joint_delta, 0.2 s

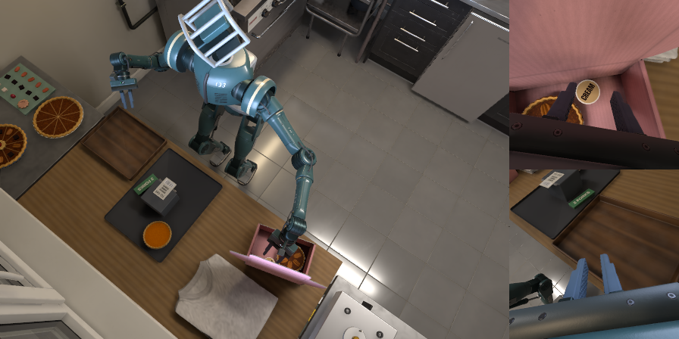R joints -7 37 39 133 -94 94 -26, 360 -311 141, 56 56 -61, 71 -71 -1, 20. L joints 48 69 -28 57 -96 68 -31, 544 626 99, 59 -7 -81, -12 -99 -1, 52. Torso joints 368. Base. Camera 767 636 1492, -33 -19 -92, -57 82 4

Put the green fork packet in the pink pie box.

R501501500500501500501500 L490537517598497521578499 B500500500
